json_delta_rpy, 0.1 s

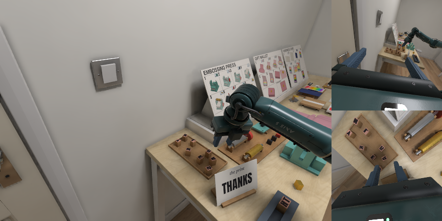R 527 -279 136, 27 -1 -96, -1 -100 1, 40. L 346 310 304, 65 -75 -9, -76 -65 -2, 110. Base. Camera 119 -13 517, 86 -13 -49, -15 -99 0

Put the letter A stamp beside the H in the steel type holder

{"right": {"position": {"x": 2.5, "y": 2.6, "z": -17.7}, "rotation": {"roll": 0.0, "pitch": 0.6, "yaw": 3.6}}}
